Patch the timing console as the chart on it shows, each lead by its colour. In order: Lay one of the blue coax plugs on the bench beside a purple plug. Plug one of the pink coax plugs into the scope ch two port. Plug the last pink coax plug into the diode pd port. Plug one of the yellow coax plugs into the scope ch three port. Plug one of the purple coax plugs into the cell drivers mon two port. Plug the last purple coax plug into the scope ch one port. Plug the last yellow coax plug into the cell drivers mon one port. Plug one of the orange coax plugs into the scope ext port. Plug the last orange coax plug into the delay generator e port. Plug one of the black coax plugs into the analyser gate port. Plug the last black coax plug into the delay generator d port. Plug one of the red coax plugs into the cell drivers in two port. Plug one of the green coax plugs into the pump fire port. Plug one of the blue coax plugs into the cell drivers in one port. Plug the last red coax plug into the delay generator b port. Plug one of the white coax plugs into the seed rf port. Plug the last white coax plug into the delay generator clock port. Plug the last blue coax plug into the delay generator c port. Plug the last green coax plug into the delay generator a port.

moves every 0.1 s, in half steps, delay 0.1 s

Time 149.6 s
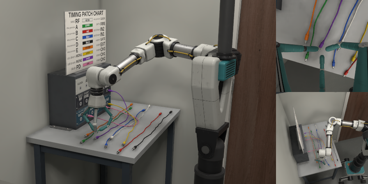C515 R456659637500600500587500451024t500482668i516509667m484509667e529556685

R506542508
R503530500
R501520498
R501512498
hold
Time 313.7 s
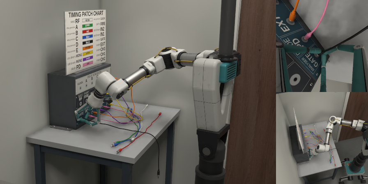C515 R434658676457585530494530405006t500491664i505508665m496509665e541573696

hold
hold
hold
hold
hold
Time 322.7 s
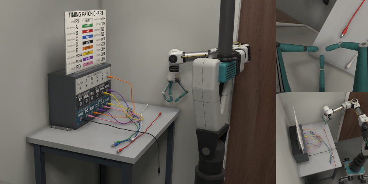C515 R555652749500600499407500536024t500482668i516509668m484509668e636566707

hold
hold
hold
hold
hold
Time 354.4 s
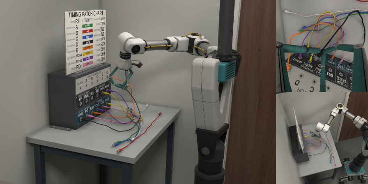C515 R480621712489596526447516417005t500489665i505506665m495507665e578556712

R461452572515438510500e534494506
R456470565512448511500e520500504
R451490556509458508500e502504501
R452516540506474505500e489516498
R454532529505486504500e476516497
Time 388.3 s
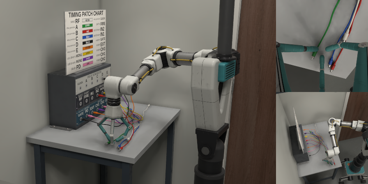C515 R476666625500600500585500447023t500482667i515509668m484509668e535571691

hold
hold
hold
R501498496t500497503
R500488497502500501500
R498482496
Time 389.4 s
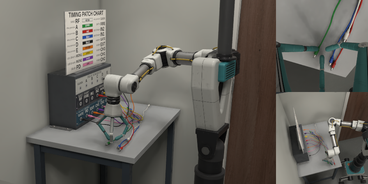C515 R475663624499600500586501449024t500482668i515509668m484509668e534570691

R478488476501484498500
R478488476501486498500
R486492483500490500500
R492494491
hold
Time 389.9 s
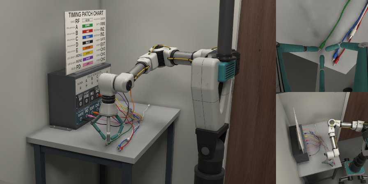C515 R470661619500600500591500458024t500482667i515509668m484509668e530569687

hold
R506504508500502500500
R512512516500506500500
R516518522
R513520519500506500500
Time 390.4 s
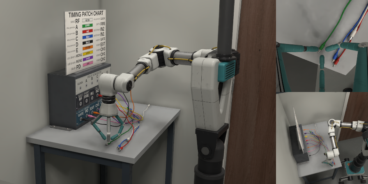C515 R471662621500600500590501457024t500482667i515509668m484509668e531569688

R508520509
R503520503
R501518498
R501514498
R501508498
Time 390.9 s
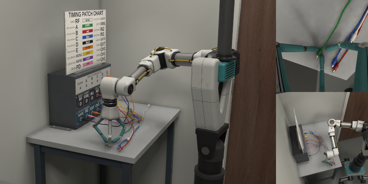C515 R472667623500600500590500455024t500482667i515509668m484509668e533572689

hold
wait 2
Rt500505500i496497500m505497500
hold
Rt500505500i496497500m505497500
Rt500501500i496497500m501500500
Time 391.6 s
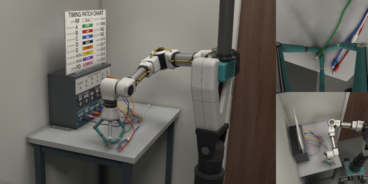C515 R473668623500600500590500455016t500486668i512507668m487507668e533573689

Ri499500500m501499499
Rt500504498i496498498m505497497
Rt500508496i493496495m508495495
Rt500509494i491494494m510494494
Rt500509495
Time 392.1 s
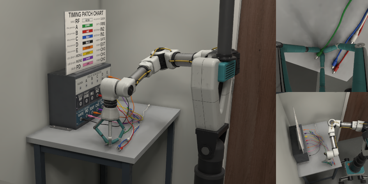C515 R473668623500600500590500455009t500487667i508506666m491507667e533573689

Rm506493496
hold
hold
hold
hold
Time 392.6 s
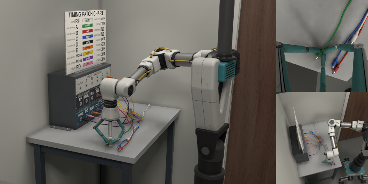C515 R473668623500600500590500455006t500488666i505506665m495507666e533573689

R500484497500502500500t500510495i493493495m507491494e500488500
R500470497500504500500t500517489i485488488m515487487e503478505
R496448502500508503500t500522485i479485483m521484482
R492434506499514504500
R478420516496522507500t500520488m520483482
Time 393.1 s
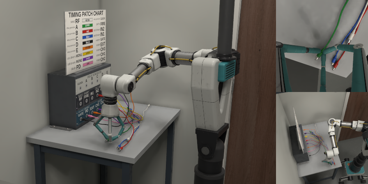C515 R472663624499600500588501453005t500490664i505506665m496508665e533570689

R468410525495530509500t500519489
R456404538495536512500
R449402549497538513500
R451406556497540516500e531454522
R455414561497542516500e531462522
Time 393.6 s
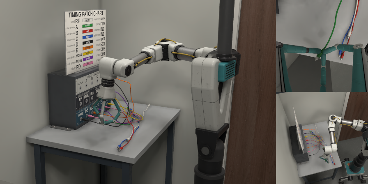C515 R464644631491600498575506434004t500491663i505506665m496508666e537562693

R458430570498546517500e534472525
R463450576500548518500t500518490i479485482e534488525
R473468583501550520500e540494527
R486480589503550518500
R502490592504550520500
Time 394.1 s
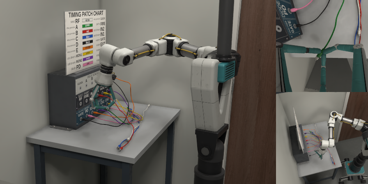C515 R455632647478598502547513413004t500490663i505506665m496508665e544556698

R510496599505550518500
R512498606507550519500
R509496609508548518500
R500498609510546516500t500518491m520482481
R492500607509540514500i479485481m520483482e532506515
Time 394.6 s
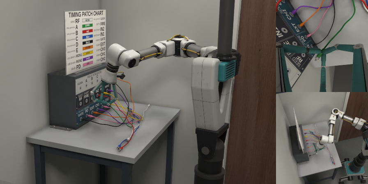C515 R456631670468594516511520403004t500490663i505506665m496508665e556558705

R481510595508532509500
R473522577506524508500
R467536553505516504500
R463546534
R463544518
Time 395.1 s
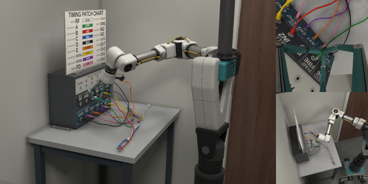C515 R451635689467591526490524404004t500490664i505506665m496508665e559561706

R470538511
R480524504
hold
Rt500517491i478485480
hold
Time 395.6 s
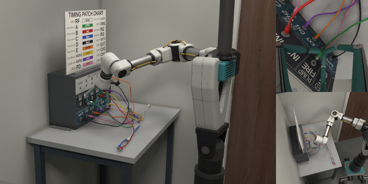C515 R446642691467591527490525404004t500490664i505506665m496508665e554565704

hold
Rt500518491i480485483
R500496497t500516493i482486485m518484485
R494498498t500512496i485488488m514486488
R489498498499502502500t500510497i488490490m511488490
R486500498497502500500t500509497i490491492m509489492
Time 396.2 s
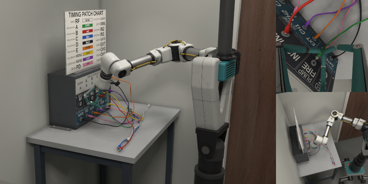C515 R445642691467591527490525404005t500489665i505506666m496508666e554565704

R484500500t500508497i492492493m508490493
R486498498t500508497i493493494m506491494
R489494498t500508497m506492494
R490492499t500507498i494494495m505492495
R492488501
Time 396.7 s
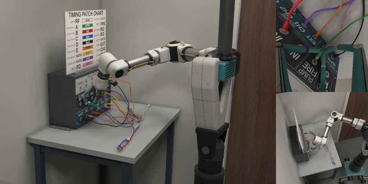C515 R443642691468591526489524403006t500488667i505506666m496507666e552565703

R493484502502500501500m504492495
R497482503502500501500i494494495
R499478502502500504500t500507497m503493495
R498476499502500504500
R497478492502498504500i494495496
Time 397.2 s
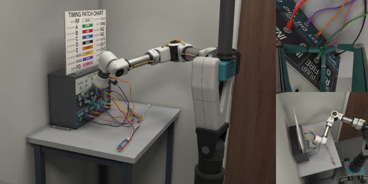C515 R442640692466590527489524404006t500487668i506505666m497507666e552565703

R495480488503496503500m502493496
R492484482506492502500
R491488479507488504500
R489492482509488508500
R491494486511490512500
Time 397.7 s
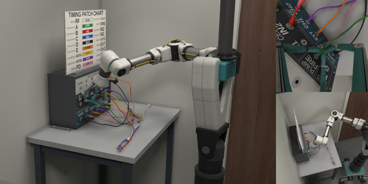C515 R442637690462588528493527404007t500487668i507505665m497507666e553564704

Rt500511494i493494496m504493496e509502505
R492496493505496507500
hold
hold
hold
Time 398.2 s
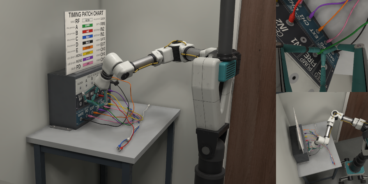C515 R441637689456585530494530405007t500488667i506507665m496507666e555565705

hold
R493494496t500515491i487490492m511489491
R488492495t500522485i479485484m519484483
R486492495t500524483i477484482m521483481
R484492497t500523484
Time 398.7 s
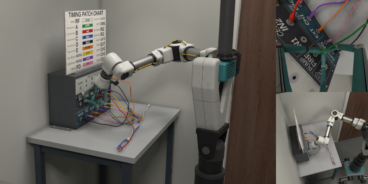C515 R440637689457585530494530405006t500489666i506507665m497508666e554565705

R481492497
R480492496
R476492497
R473492498
hold
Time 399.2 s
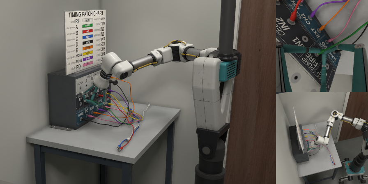C515 R439637690457585530494530405007t500490664i507508666m499508666e553565704

hold
Rt500521487
hold
hold
hold
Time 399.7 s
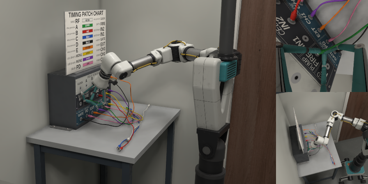C515 R439637690456585530494531405007t500490664i507508666m499509666e553565704

R487494494t500519489i478484484m517485484
R489494491t500509496i489490492m506492492
R492494491t500496502i503498500m492500500
R496494489t500492504i509501502m487503502
R502494489500500497500t500492504m488503502
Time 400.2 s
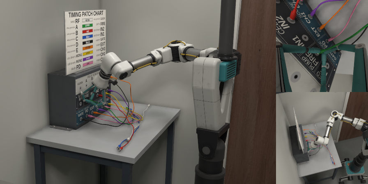C515 R438637689456585530494531405009t500487665i508508666m497508665e553565704

R512492489497504497500t500494503i507502502m487502504
R518484489494508498500t500497501i502501500m488501503
R524472484490514496500t500500499m489499502
R534456479482520493500t500502499m491498501
R542444473476522487500i499500500m496498501
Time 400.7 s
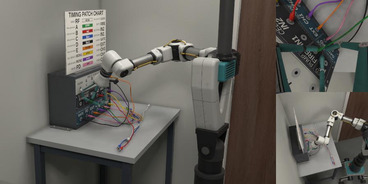C515 R441634687458586528490527404027t500480668i516509667m481510668e554564704

R550444461473516485500m503499500
R556454445475502480500m505500499e516466506
R559478426479482482500e518480507
R558502410486462483500e518488507
R553524400490446484500m501500500e507506504
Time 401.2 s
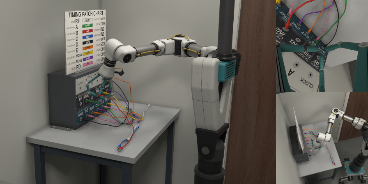C515 R453626676469594514490512401024t500482668i516509667m483509667e557558706

R545532396495438485500e494508498
R541538395498434485500
R539538394499434483500
R542538394500434484500
R544538392502434486500
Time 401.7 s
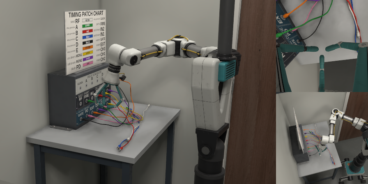C515 R462634654477597500535508407023t500482668i515509667m484509667e556559705

R546538392503434484500
R546538392505434486500
R546538392505434486500e448508468
R547538395506434487500
R547536395508436488500
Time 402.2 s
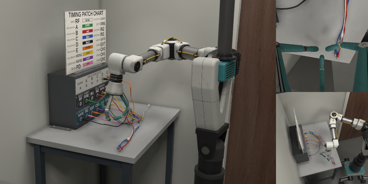C515 R473642631489599494575504434023t500482668i515509667m484509667e546561700

R545538396509436489500
R544536398511436491500
R542534404511440491500
R531524431508458494500
hold
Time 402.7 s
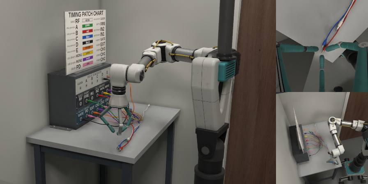C515 R482650611499600499597501474023t500482668i515509667m484509667e532564689

R505502488
hold
hold
R500498497500500500500
R502506510
R506520532500502500500
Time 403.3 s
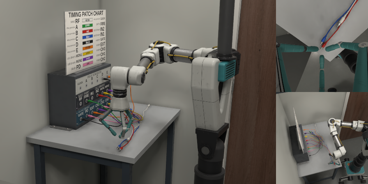C515 R484651608500600500598500480023t500482668i515509667m484509667e529564686

R509534553
R513540564500504500500e545518539
R511542560e544514538
R509542545
R506542527500502500500
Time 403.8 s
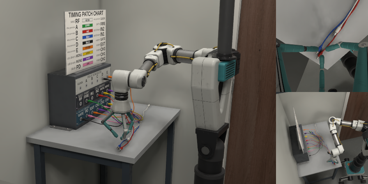C515 R485658618500600500598500478023t500482668i515509667m484509667e536567693

R502538513
R502532501
R500524497
R500516494
R497510492502502501500
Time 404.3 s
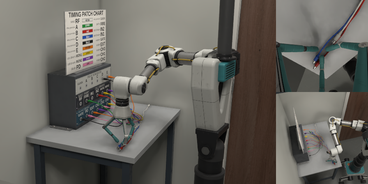C515 R486666622500600499597500477023t500482668i515509667m484509667e538571694

R493504486502504501500
R492502485500506500500
R490500484500506500500
R492498485500506500500
R493498483
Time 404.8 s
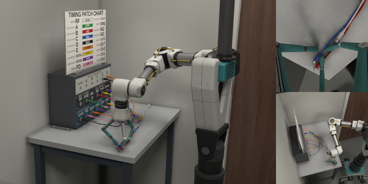C515 R485667620500600500597500475023t500482668i515509667m485509667e537573692

R493498483500506500500
R495498485
R495498485500506500500
R498500485
R498500485500504500500
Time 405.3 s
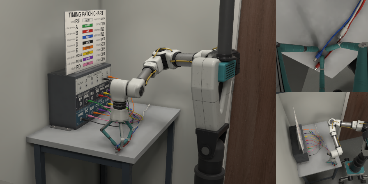C515 R483667617500600499596500471023t500482668i515509667m485509667e534573691

R498500487
hold
R500500497502502501500
hold
hold
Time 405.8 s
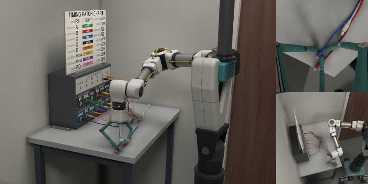C515 R482668616500600499595500469023t500482668i515509667m485509667e533574689

hold
R501498496
hold
Rt500505500i496497500m504498500
hold
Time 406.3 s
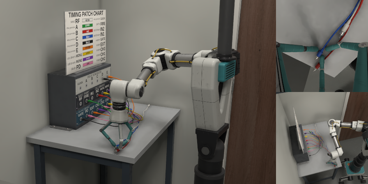C515 R483668616499600500595501469023t500482668i515509667m485509667e533574689

Rt500505500i496497500m504498500
Rt500500499i496498500m499500500
Rt500501500i499500500m500499500
Rt500504498i497498498m504497498
Rt500507497i494496496m508495497
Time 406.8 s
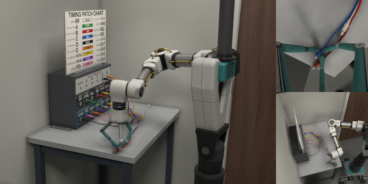C515 R482668616499600500595501469014t500486667i510506668m488507667e533574689

hold
Rt500507497m505496497
Ri496496498m504495497
Rt500507497m504495497
Rt500507497m505495497
